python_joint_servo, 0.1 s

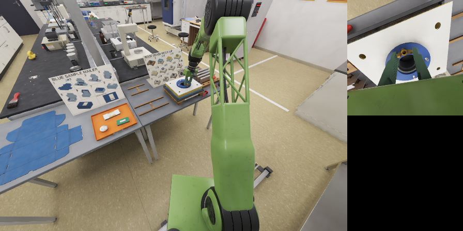R joints -8 43 90 13 53 147, 898 164 119, -12 16 -98, -54 82 20, 35. Torso joints 586. Base. Head 5 49. Camera 18 202 704, 66 6 -75, 9 -100 0
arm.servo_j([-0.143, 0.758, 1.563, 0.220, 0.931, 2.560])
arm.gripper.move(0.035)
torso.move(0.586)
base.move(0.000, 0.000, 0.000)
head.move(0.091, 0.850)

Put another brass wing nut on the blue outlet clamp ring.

arm.servo_j([-0.145, 0.758, 1.563, 0.220, 0.931, 2.561])
arm.gripper.move(0.045)
